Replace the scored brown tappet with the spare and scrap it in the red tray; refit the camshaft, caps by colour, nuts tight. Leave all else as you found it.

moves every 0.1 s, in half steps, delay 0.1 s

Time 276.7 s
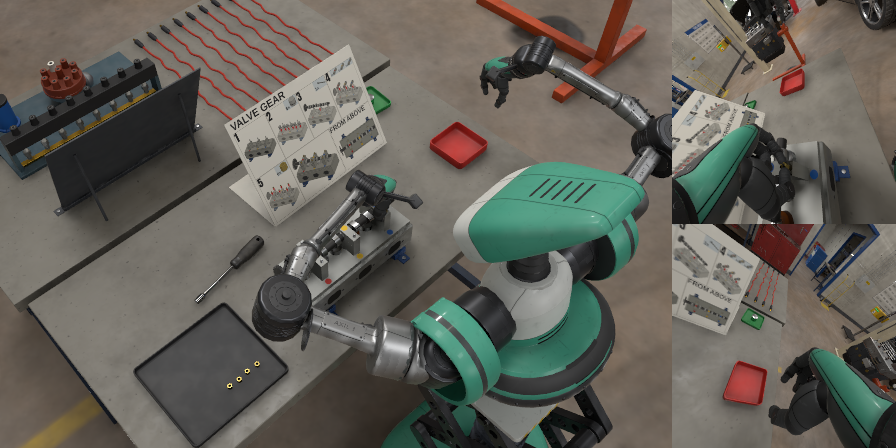C553 R588786564500600500457500590022t515521624i516572625m506544574r490540566l479539560e670771510 L518810494500600499484499401000t518464606i519444608m506456563r490458556l478459551e470752399

L503498499499402502500
L503496499499392502500e549448569
L504498500500386504500
L504498500500386504500e568462592
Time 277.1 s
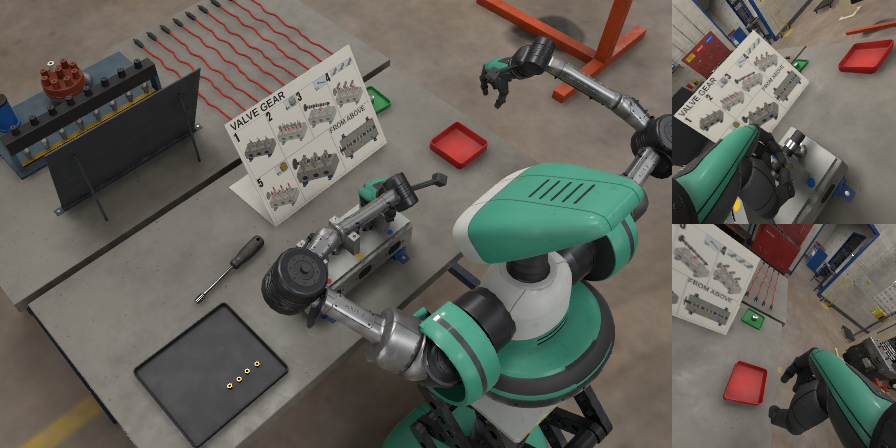C553 R588786564500600500457500590022t515521624i516572625m506544574r490540566l479539560e670771510 L519810493501600500555499417000t517464606i519445608m506455563r490458556l478459551e479741411

L504498500499386502500
L504498500499386502500e568492585
L506498500497386501500
L506498500497386501500t501494498i501506497r500499499e558514569
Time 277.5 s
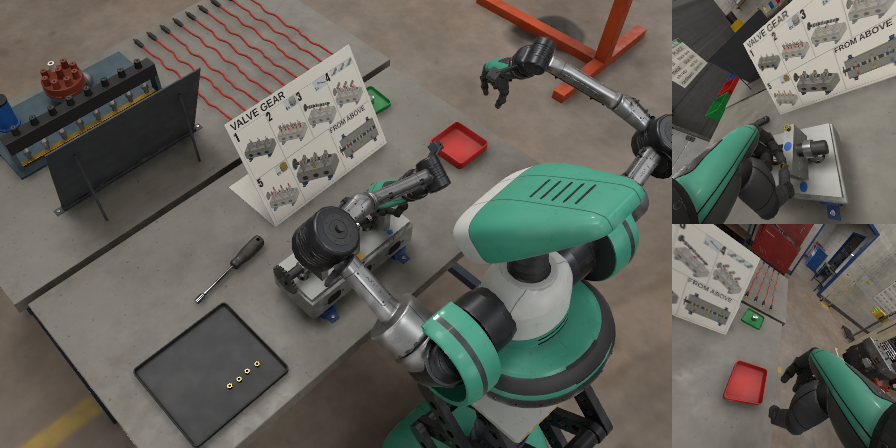C553 R588786564500600500457500590022t515521624i516572625m506544574r490540566l479539560e670771510 L519810493501600501599500486000t517464606i519444608m506455563r490458556l478459551e492739428

L506500500497388501500t501498499i501503498r500499500e566500557
L506498502497392501500t500501500i500500499r500501500
L504498501499428502500t500502500i500499500r500501500
L502500501497478501500t500503500i500499499e512502509
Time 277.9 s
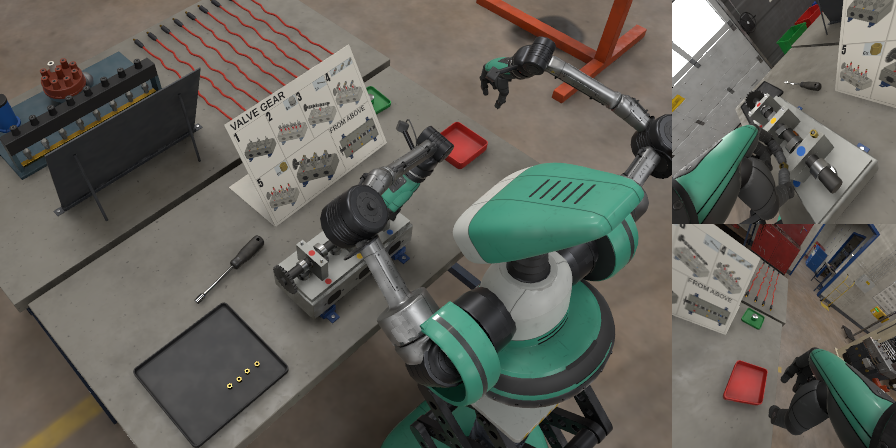C553 R588786564500600500457500591022t515521624i516572625m506544574r490540566l479539560e670771510 L520810493500600501580500560001t517465606i518442609m506455563r490458556l478459551e502741438

L501500498498538499500t500503500i500499500e512468485
L500498500500584500500t500504501i499495500m500500501r500500501l500500501
L499498497500606500500t501502500i499494499m500501505r500502503l500501504
L498496499500612500500t501501500i500496499m500500506r500501506l500501503
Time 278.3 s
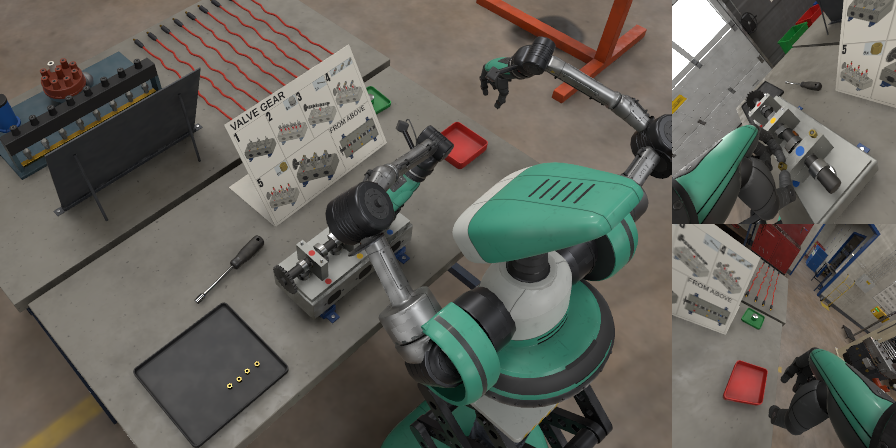C553 R588786564500600500457500590022t515521624i516572625m506544574r490540566l479539560e670771510 L520810493500600500596500528007t517469606i518439608m506456564r490458557l478459551e500735431

L496498500500614500500i500499500m500500506r500501504l501502505
L496498500500612500500m500500506r500500503l500500503e436496425
L497500501501612498500r500500502l500500503
L499498502501612498500t500500501r500500502l500500502e430524414
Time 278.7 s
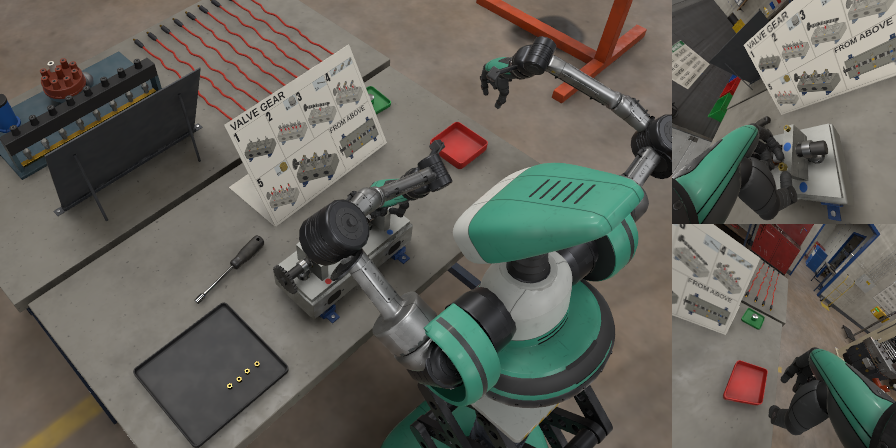C553 R588786564500600500457500590022t515521624i516572625m506544574r490540566l479539560e670771510 L519810494499600500585500447008t518469606i518436608m506456572r491460562l478460557e486735416

L499500502501612498500m500500502r500500502
L497500501501612498500r500500502e442544421
L497500503501602498500r500500502l501500501
L497500503501592498500
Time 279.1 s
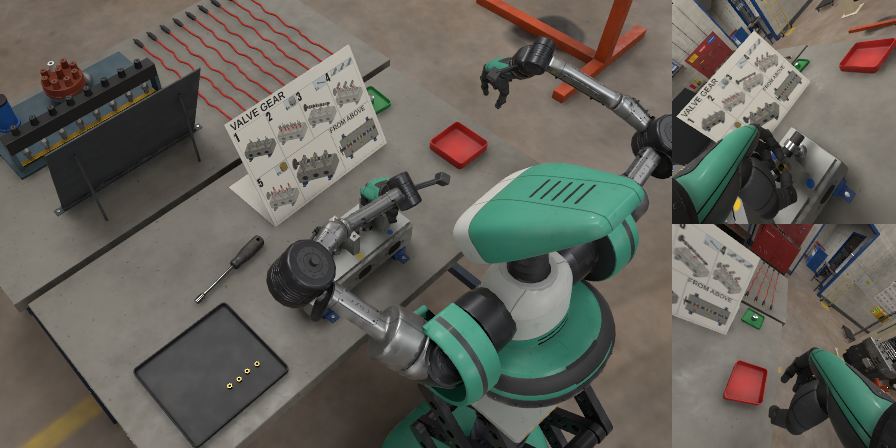C553 R588786564500600500457500590022t515521624i516572625m506544574r490540566l479539560e670771510 L519810494499600500518500402008t518469607i518436608m506457574r491460565l478460558e474743401

L497500501501588498500
L499500504501586496500
Re501500498 L500500504500586496500e474590514
L499502502499592497500e483600534
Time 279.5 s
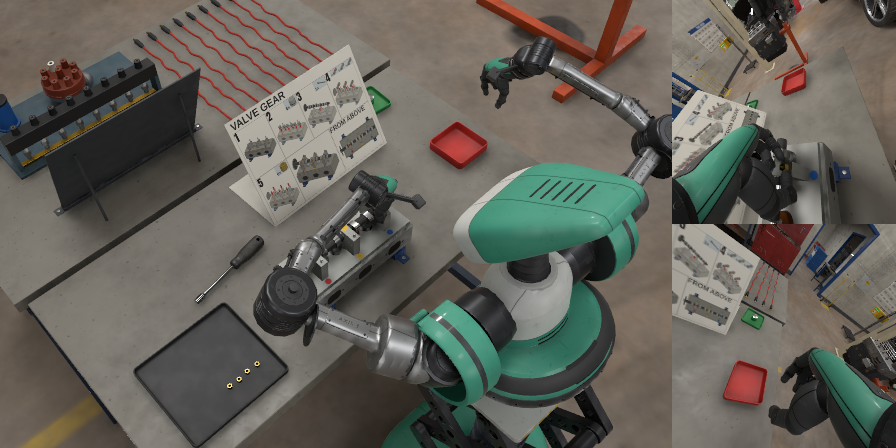C553 R588786564500600500457500590022t515521624i516572625m506544574r490540566l479539560e670771510 L519810494499600500455500411008t518469607i518436608m506457574r491460566l479460559e468758400

L498504499498600499500
L502502501499608497500
L504500500499612497500i500501500
L504500500498612499500t500495500i501505500e540520594
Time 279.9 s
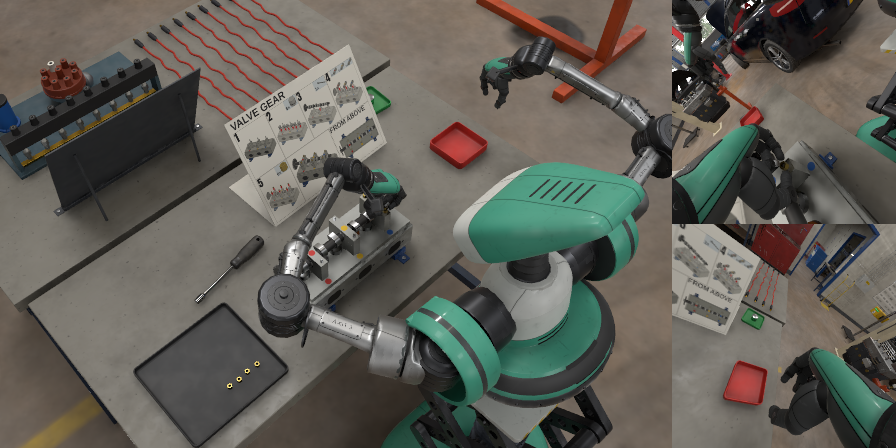C553 R588786564500600500457500590022t515521624i516572625m506544574r490540566l479539560e670771510 L519810494499600500406500466008t518469607i518436608m506457574r491460566l479460559e470771413

L504502500498612499500
L505500498498614499500i500505500e559500593
L505500498497614501500i500505500
L503498497499584502500t500504500i500505500e552482562
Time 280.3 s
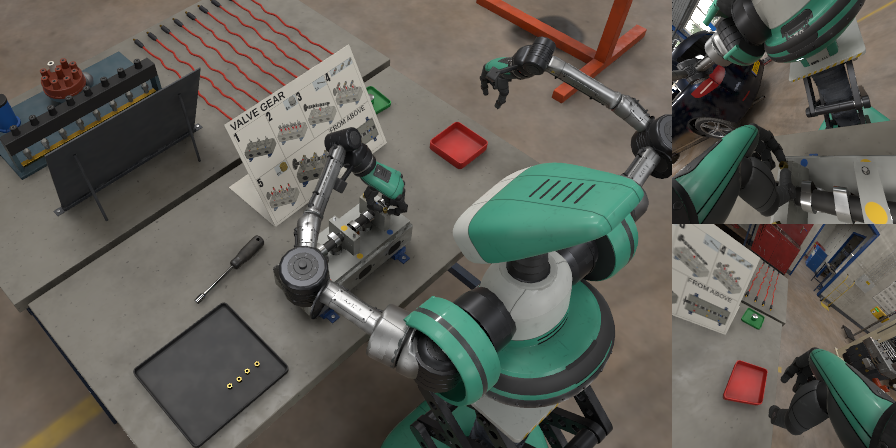C553 R588786564500600500457500590022t515521624i516572625m506544574r490540566l479539560e670771510 L520811494501600501412500547001t518465607i518441608m506456574r491460566l479460559e482772432

L503500499497540501500t500502499i500502499
Lt500497497i501503497m500500498r499500499l500500499
Lt501493496i502506495m500500497r500500497l500500497
Lt501495497m500500497r500500497
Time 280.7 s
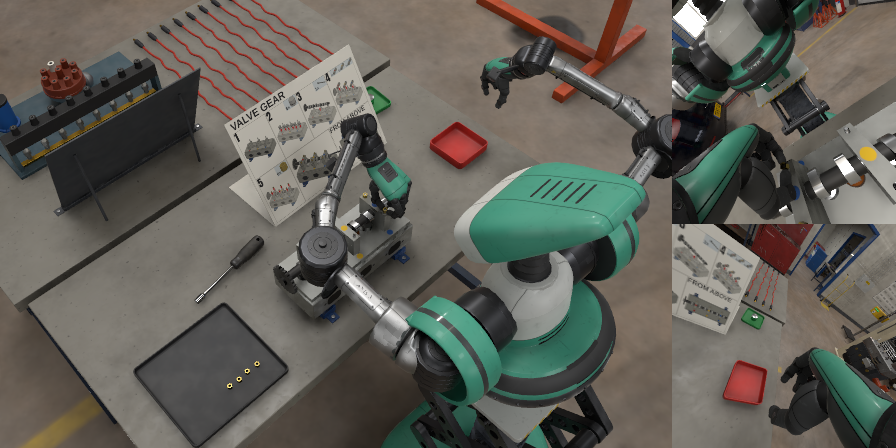C553 R588786564500600500457500590022t515521624i516572625m506544574r490540566l479539560e670771510 L520811494500600500428500570001t518466606i519444608m506456573r490460565l479460559e485770435

Lt501495498i501506497m500500497r500500497
L499498497499488502500t501494498i501507497m500500497r500500497l501499498
L498498499502448501500m500500497l501499498
L497498501502410501500t501493497i501508496m500500497r500500497l500500498e447500435
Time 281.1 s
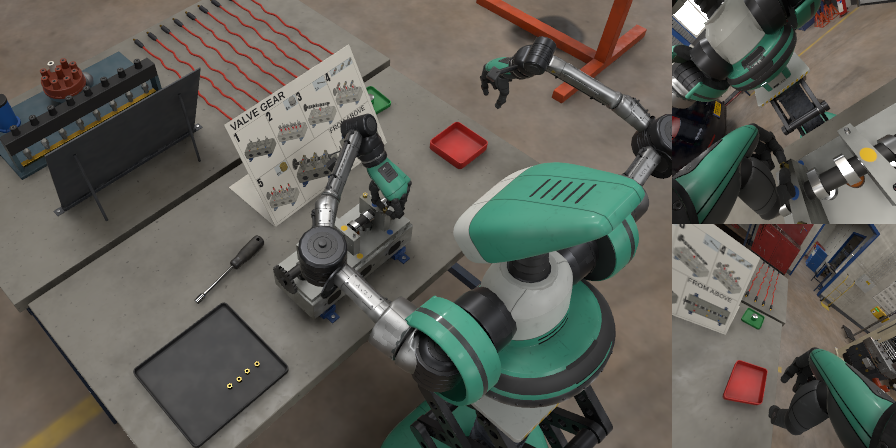C553 R588786564500600500457500590022t515521624i516572625m506544574r490540566l479539560e670771510 L520811494500600500426500567000t518465605i520444607m506456570r490460561l479460556e485770435

L496498500500390500500m500500497l500500498
L496498500501386498500m500500497r500499497l500500498e444492411
L496498500501386498500
L496496499501386498500m500499497l500499498e461474404
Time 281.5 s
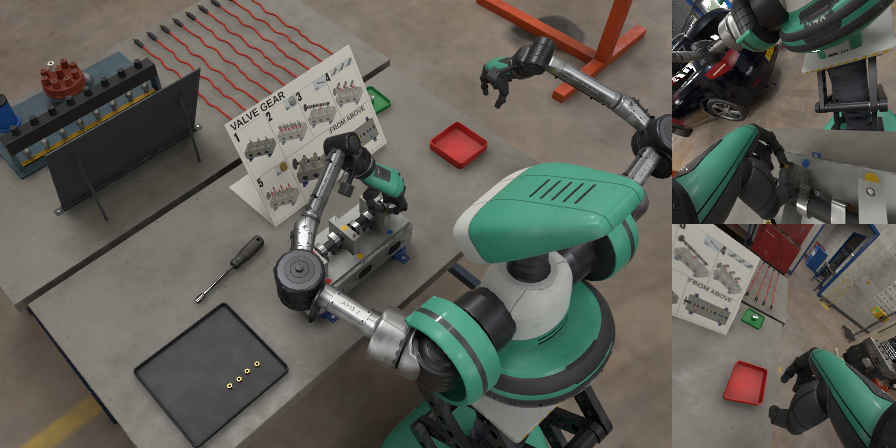C553 R588786564500600500457500590022t515521624i516572625m506544574r490540566l479539560e670771510 L520811495499600500401499490000t517465605i520445607m506456565r491459558l479460553e471769414

L496496499503388499500r499499499
L496496499503392499500e489440427
L499496497503400499500
L499496497502408501500r500499499
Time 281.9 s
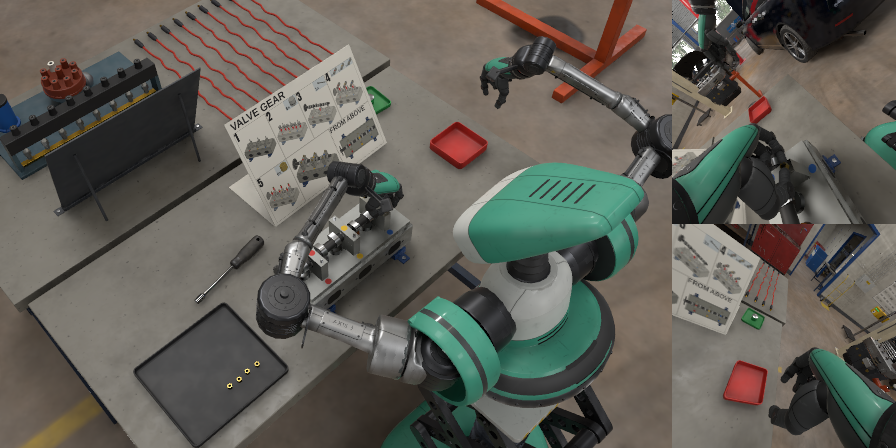C553 R588786564500600500457500590022t515521624i516572625m506544574r490540566l479539560e670771510 L519810495499600499438499421000t517465606i520445608m506455563r490458557l478459551e468758400

L501496498502410501500
L501496498502410501500e524438505
L503496497502408501500e536432524
L503496497499400502500
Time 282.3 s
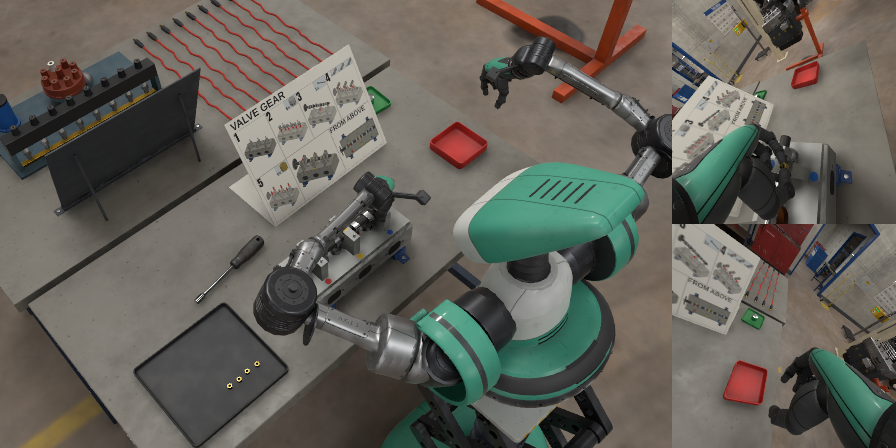C553 R588786564500600500457500590022t515521624i516572625m506544574r490540566l479539560e670771510 L518810494500600500500500400000t517465606i520445608m506455563r490458556l478459551e473745400

L505496498499392502500e556442568
L505496498501388503500
L504496500501386503500e572462587
L504496500501384503500
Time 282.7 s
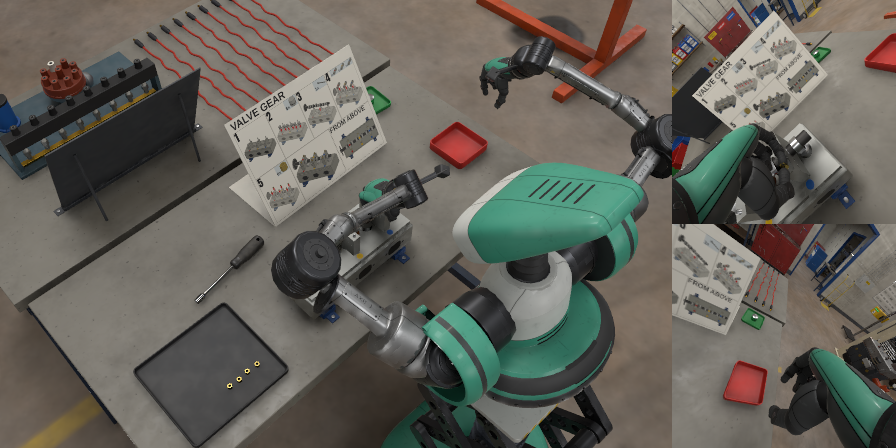C553 R588786564500600500457500590022t515521624i516572625m506544574r490540566l479539560e670771510 L519810493501600500571499430000t517465606i520445608m506455563r490458556l478459551e485736415

L506498500499386504500e573490585
L506498500499386502500
L506498500499386502500t502494498i500506497r500499500
L506498500499386502500t501498499i500502499e550524561
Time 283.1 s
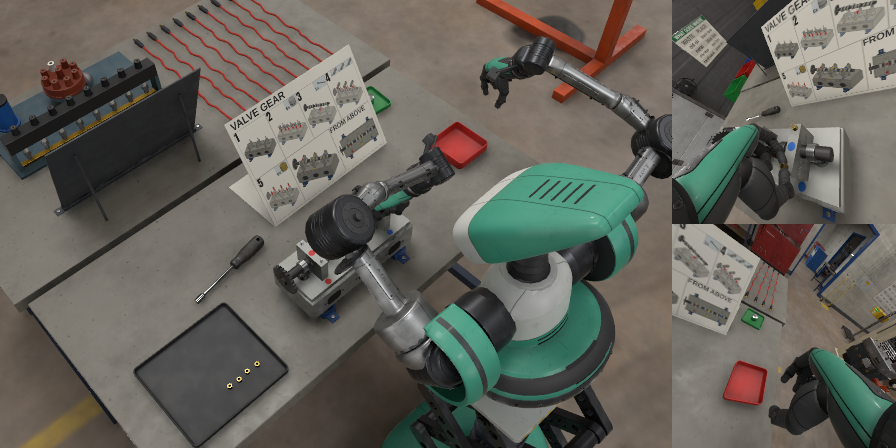C553 R588786564500600500457500590022t515521624i516572625m506544574r490540566l479539560e670771510 L519810493501600501600499496000t517465606i520445608m506455563r490458556l478459551e495735428

L506498502499392502500t500501500i501500500r500501500
L506498502499428502500t500502500i501499500r500501500e515532533
L502500501498476499500t500502500i500499499
L501500498498536499500t500503500i500499499
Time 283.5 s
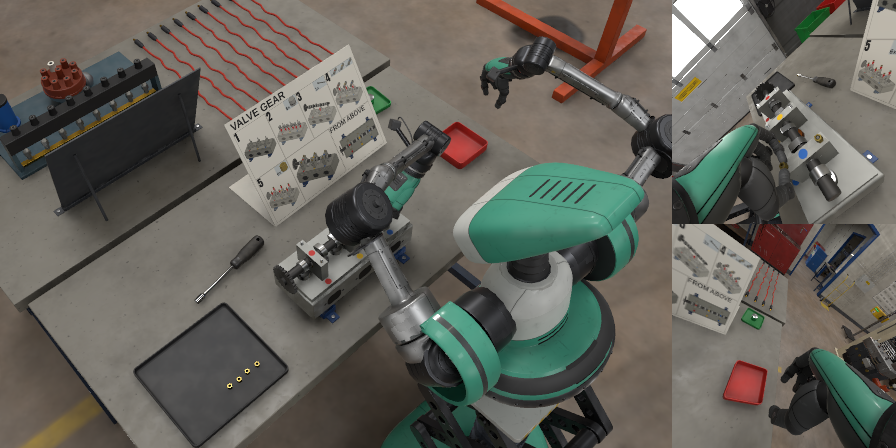C553 R588786565500600500457500590022t515521624i516572625m506544574r490540566l479539560e670771510 L520810493500600500577500564002t517466606i520442609m506455563r490458556l478459551e502742438

L499500497500586500500t500505501i499496499m500500501r500500501l500500501
L498498499500608500500t501502500i499494499m500501505r500500503l500500503
L498498499500612500500t501500500i498495499m500502507r500501503l500501503
L497498501500612500500i499498500m500501507r500501507l501502505
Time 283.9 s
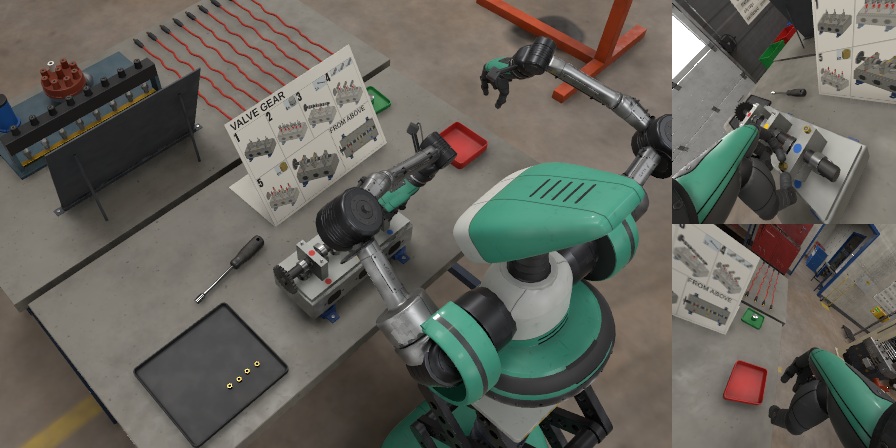C553 R588786564500600500457500590022t515521624i516572625m506544574r490540566l479539560e670771510 L520810493500600500600500507008t517470606i519437607m506456566r490458558l478459553e494738429

L497498501501612498500m500500506r500501505l500501503e439496424
L497498501501612498500r500501504l500500503
L497498501501612498500r500500502l500500502e436522414
L497500501501612498500m500500501r500500502
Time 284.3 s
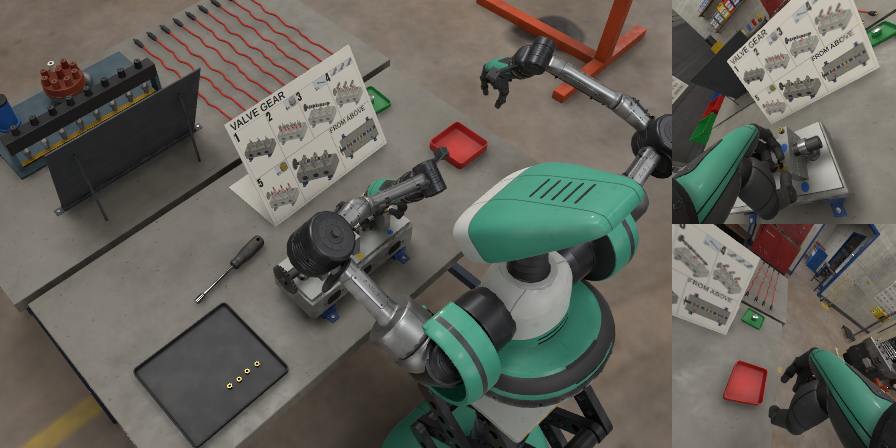C553 R588786564500600500457500590022t515521624i516572625m506544574r490540566l479539560e670771510 L519810494500600500579500439007t518469606i518436608m506457573r490460564l478460557e484738417

L497500501501612498500i499501500
L497500501501604498500l500500501e457546437
L497500503501594498500
L499500504501590496500
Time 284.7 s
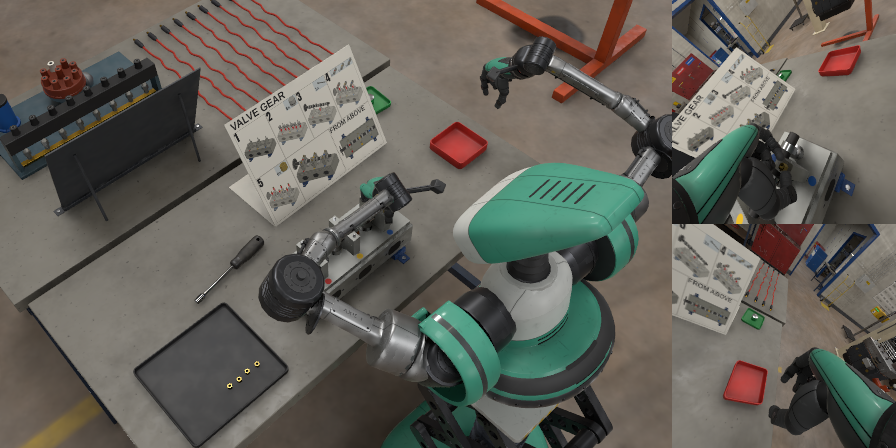C553 R588786564500600500457500590022t515521624i516572625m506544574r490540566l479539560e670771510 L519810494499600499501499400007t518469606i518437608m506457574r490460566l478460559e471749399

L500500504501588496500l501501501e478564496
L500500504501588498500e480586514
L499502502499594497500e488604538
L500504500497604497500
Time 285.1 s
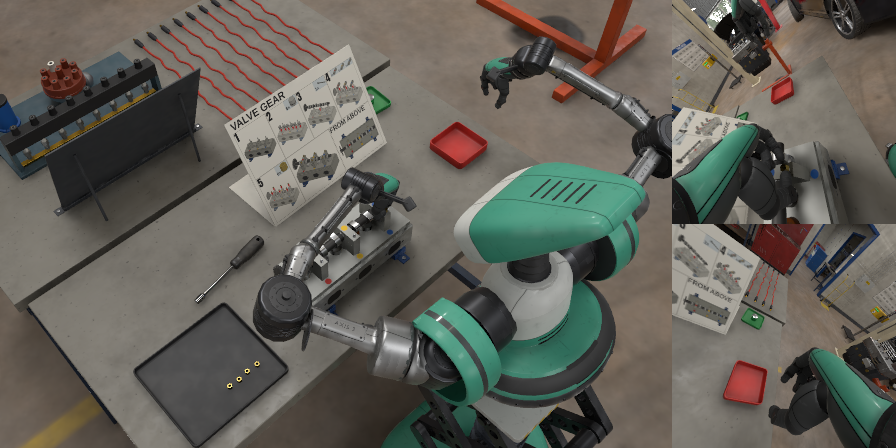C553 R588786564500600500457500590022t515521624i516572625m506544574r490540566l479539560e670771510 L519810495498600500439499421007t518469606i518437608m506457574r490460566l479461560e467766402

L502502501499612497500
L504498501499614497500t500499500i500502500
L507500498498614499500t500495500i501505500e544514593
L507500498498614499500
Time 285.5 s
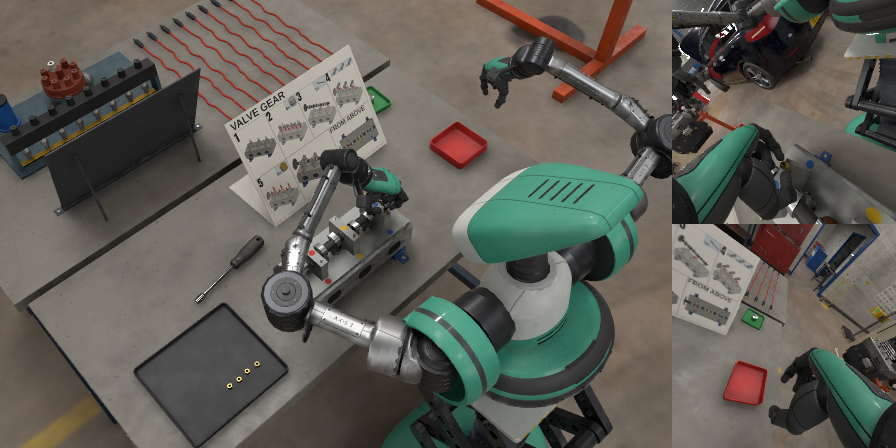C553 R588786564500600500457500590022t515521624i516572625m506544574r490540566l479539560e670771510 L519810495499600501402500480007t518469606i518437608m506457574r490460566l479461560e471774414

L505500498497614501500i501505500e563494590
L503502497497610501500t500503500i500505500e564474580
L503498497497576501500t500502500i500501500
Lt500499499i500503498m500500499r500500499l500500499e520482520
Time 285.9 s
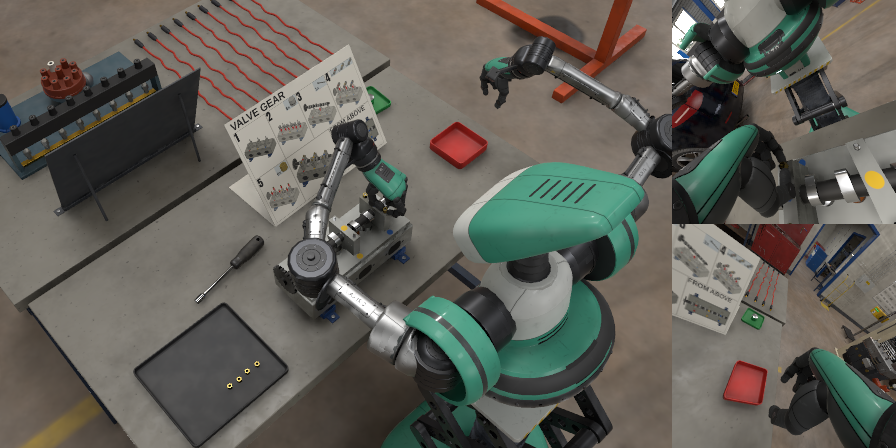C553 R588786564500600500457500590022t515521624i516572625m506544574r490540566l479539560e670771510 L520811494501600501424500565001t518467606i518443608m506457574r490460566l479461560e485771434

L498500499499506502500t501494497i501505496m500500497r500500497l500500497
Lt501492496i502507496l501500497
Lt501493497m500500497r500500497
L500498500499496502500i501507497m500500497r500500497l501499497
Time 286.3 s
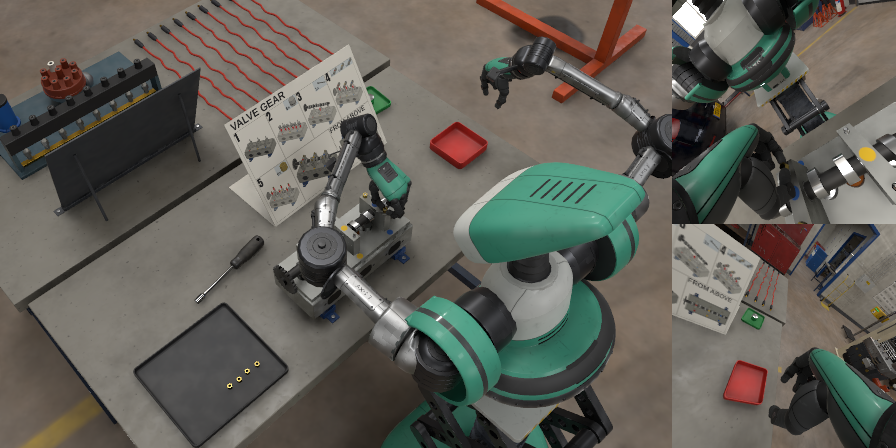C553 R588786564500600500457500590022t515521624i516572625m506544574r490540566l479539560e670771510 L520811494500600501428500570000t518465605i519444607m506457571r490460563l479461557e485770435

L498498499499462502500m500500497
L497500501500418500500m500500497r500500497l500500498
L496500500500394500500i501507496m500500497r500500497l500500498e441502424
L496498500501386498500
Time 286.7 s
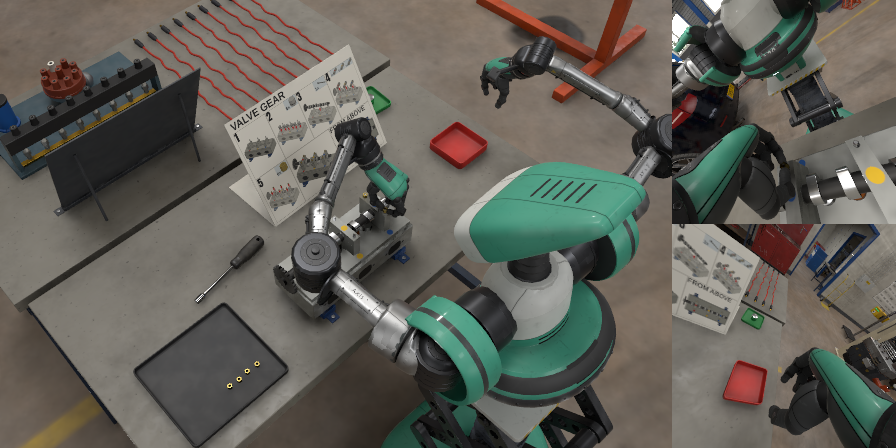C553 R588786565500600500457500590022t515521624i516572625m506544574r490540566l479539560e670771510 L520811494499600500411499546000t518465605i519444607m506457568r491460560l479460554e481771430

L496498500501386498500t501493497i502507496m500500497r499499498l500499498e448488406
L496498500503386499500
L496498499502388501500e470466410
L499496497503390499500m500499499r500499499l500499499e484448423
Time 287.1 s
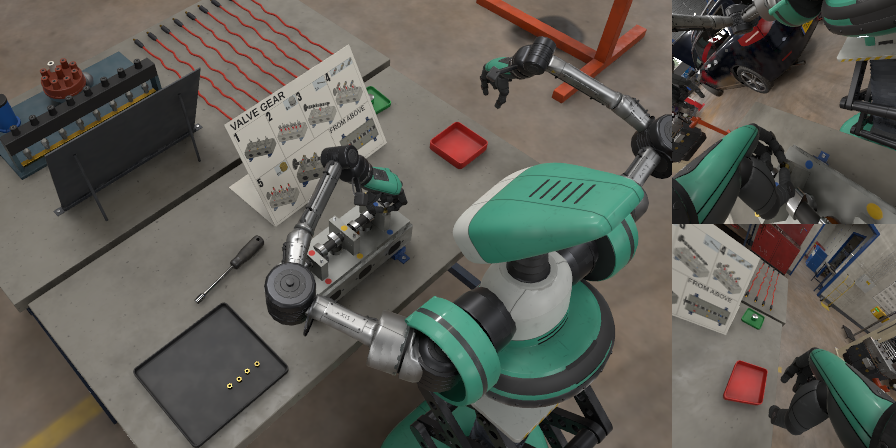C553 R588786564500600500457500590022t515521624i516572625m506544574r490540566l479539560e670771510 L519810495499600500406499465000t518464605i520445607m506457564r490459558l479460552e470769411

L499496497503396499500
L501496498503404499500e506436462
L501496498501408498500i500507496m500499499r500499499
L501496496500410500500
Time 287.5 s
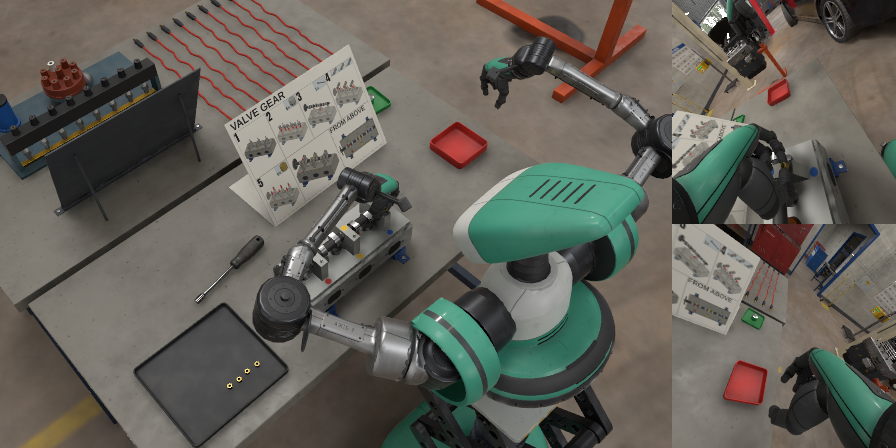C553 R588786564500600500457500590022t515521624i516572625m506544574r490540566l479539560e670771510 L518810494500600500464499407000t517464606i520445608m506456563r490458557l478459551e469754398

L503496499502408501500e530438522
L503496499501402503500e543432544
L503496497499394502500
L504496500499388502500e560450580
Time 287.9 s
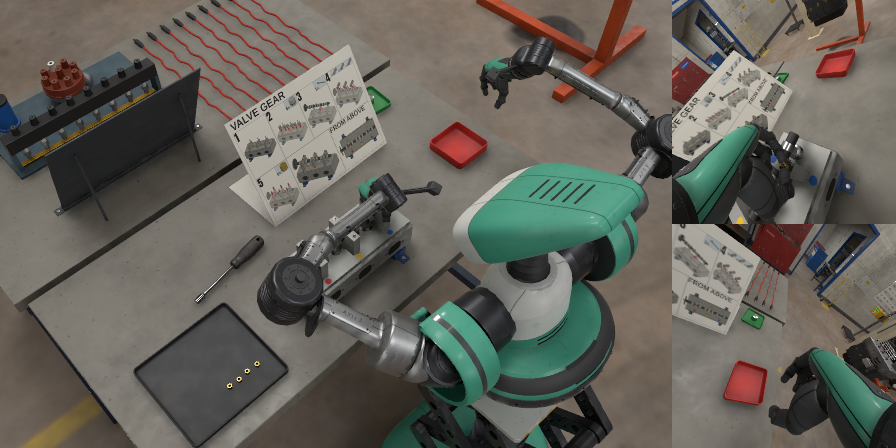C553 R588786564500600500457500590022t515521624i516572625m506544574r490540566l479539560e670771510 L519810494501600500533499406000t517464606i520445608m506455562r490458556l478459551e476742406

L504498500501386503500
L504498500500386504500e573474591
L504498500499386504500
L506498500499386502500e571498580
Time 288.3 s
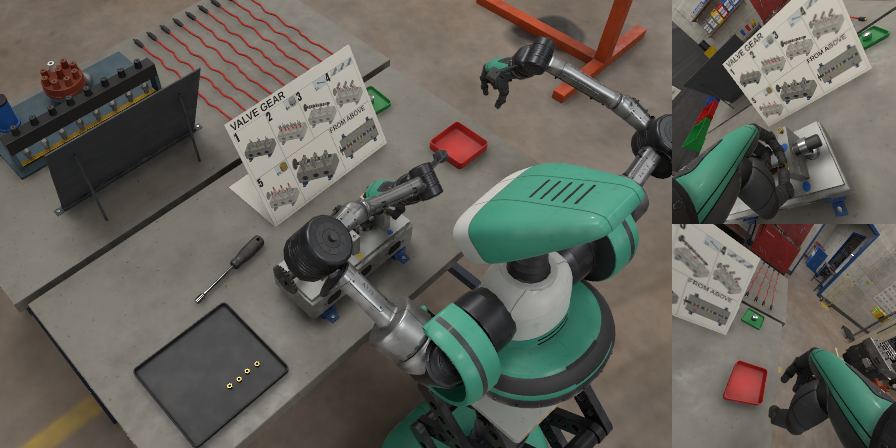C553 R588786564500600500457500590022t515521624i516572625m506544574r490540566l479539560e670771510 L519810493501600501592500461000t517464606i520445608m506455562r490458556l478459551e490737423

L506498500499386502500t503494497r500499500
L506498500499386502500t501497499i500503498e556516562
L506498502497386501500t500501500i500501500r500501500e549520552
L504498501497420501500i500499500r500501500
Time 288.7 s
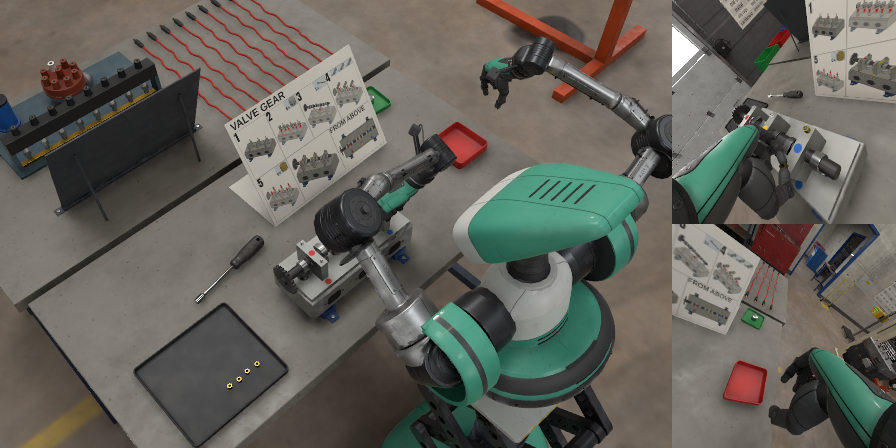C553 R588786564500600500457500590022t515521624i516572625m506544574r490540566l479539560e670771510 L520810493500600501591500542000t517464606i520444608m506455562r490457556l478459551e501739436

L502498501499466502500t500502500i500499499
L500500500500522500500t500503500i500499499e504484491
L500500500498572499500t500505501i500497500
L499498497500600500500t500503501i499494500m500501505r500500503l500500503e474468456
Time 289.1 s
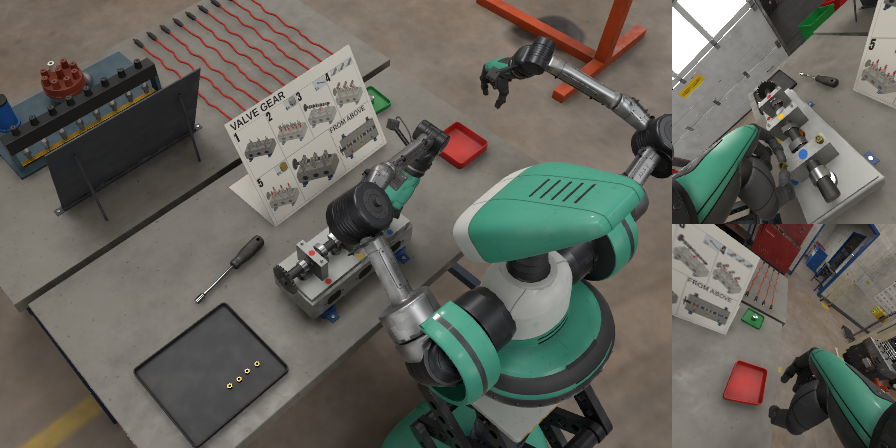C553 R588786565500600500457500590022t515521624i516572625m506544574r490540566l479539560e670771510 L520810493500600500586500551004t516467606i519441608m506455562r490458556l478459551e502738435

L498498499500606500500t501501501m500502507r500501504l500501503
L497498501500606500500i499498500m500501508r500501507l500502506
L497498501500606500500i499500500m500500506
L497498501501606498500m500500505r500501504l500500503
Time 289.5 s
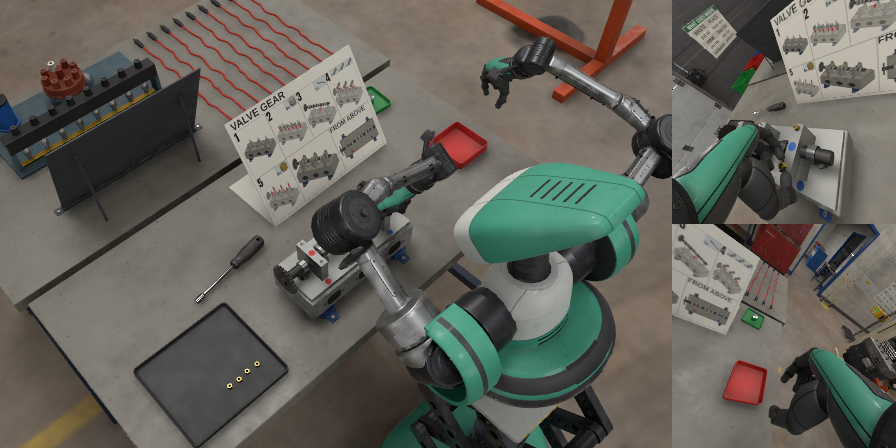C553 R588786564500600500457500590022t515521624i516572625m506544574r490540566l479539560e670771510 L520810493500600500599500485008t517469607i519436608m506457569r490459561l478460555e495734426

L497498501501606498500r500500502l501500502
L498498499501606498500r500500502e435528418
L497500501501606498500
L497500501501602498500l500500501e449544430
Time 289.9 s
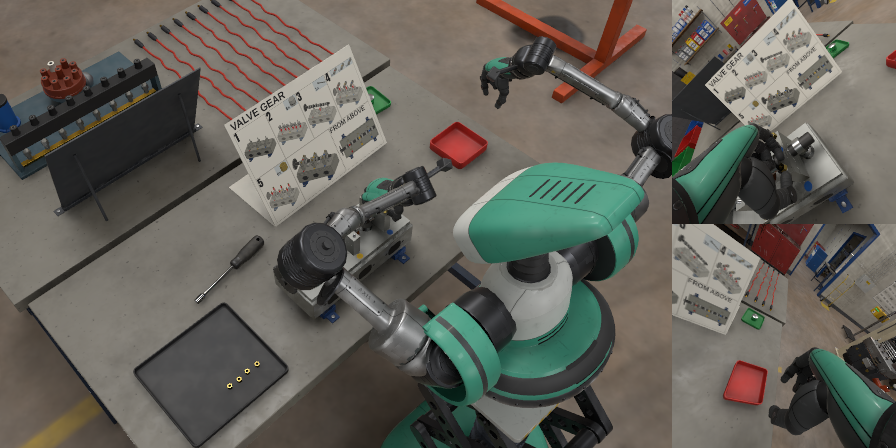C553 R588786564500600500457500590022t515521624i516572625m506544574r490540566l479539560e670771510 L519810494499600500550500413008t517469607i518437608m506457574r490460565l479461559e477740406

L497500501501596498500
L499500504501590498500
L499500504501586498500
L499500504501586498500t500498500i500502500e475570499
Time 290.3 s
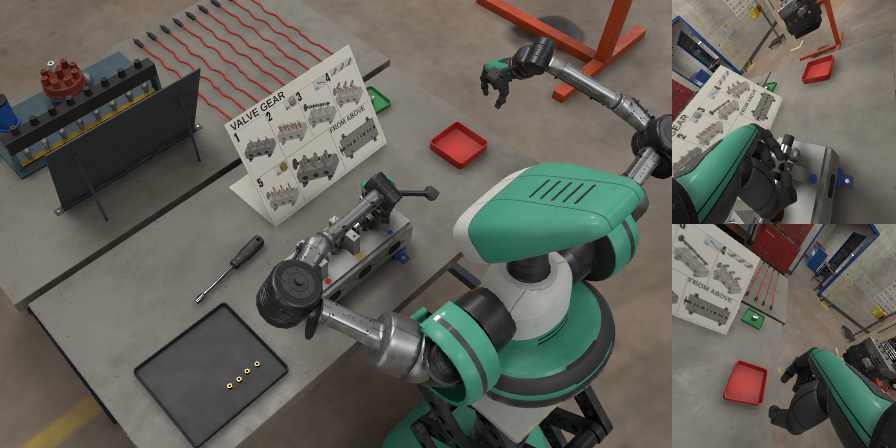C553 R588786564500600500457500590022t515521624i516572625m506544574r490540566l479539560e670771510 L519810494498600500482499402008t517469607i518437608m506457574r490460566l479461560e470751398

L499500502499592497500t500495500i500505500e478592519
L499502502499596497500
L500504500497602497500t500501500i501505500
L504500501499604497500t500503499i501505500
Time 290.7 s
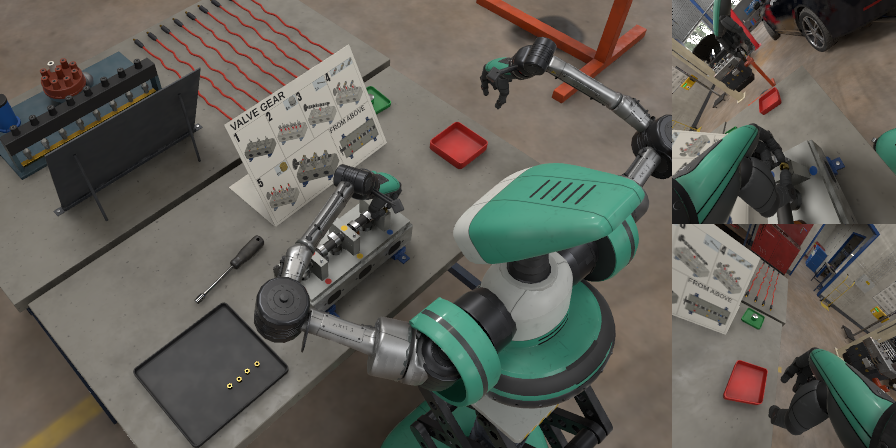C553 R588786564500600500457500590022t515521624i516572625m506544574r490540566l479539560e670771510 L519810494498600501424499435002t517466607i518441608m506457574r490460566l479461560e468767405

L504500501499572497500t500502499i500501499
L503500499499530497500t500497498i500503498m500500499r500500499l500500499
Lt501493497i501504496m500500497r500500497l500500497
Lt501492497i501507497l501500497
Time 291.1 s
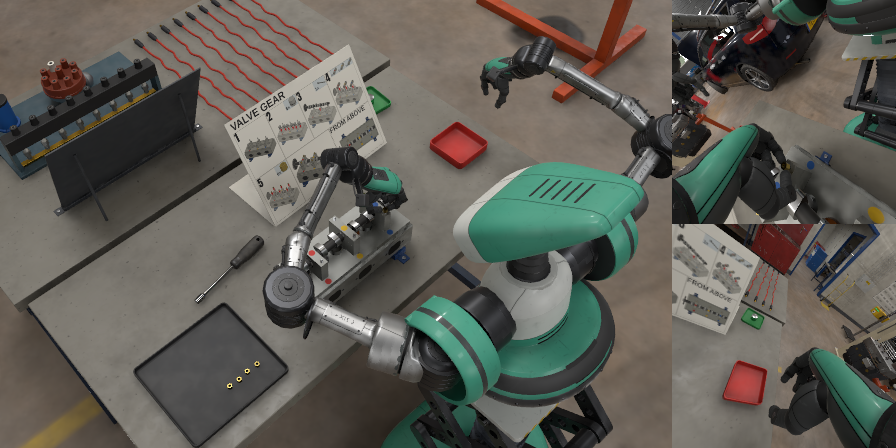C553 R588786565500600500457500590022t515521624i516572625m506544574r490540566l479539560e670771510 L519810495500600501404500473001t517466606i519443607m507457573r490460565l479461559e470770412

Li501506497m500500497r500500497
Li502507497m500500497r500500497l501499498
L500500500500486500500i501506497m500500497l500500498
L498500499500452500500m500500497r499500497l500500498e489482466
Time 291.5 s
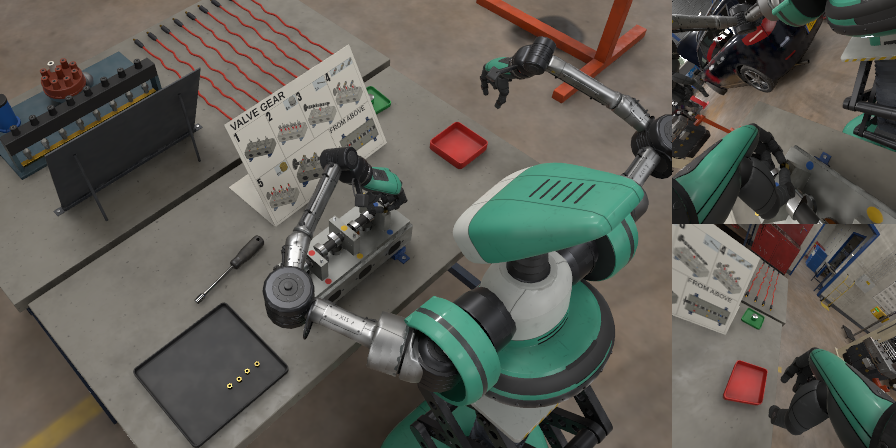C553 R588786564500600500457500590022t515521624i516572625m506544574r490540566l479539560e670771510 L519810495500600500404500473000t518465605i519444607m507457570r491460562l479460556e470770412

L499500497499426502500t500495498i500505498m500500497l500500498
L499498497500414500500m500500497r500499497l500499498
L499498497500412500500t501496498m500500497l500499498e495452451
L499498497500412500500r500499498l500499498
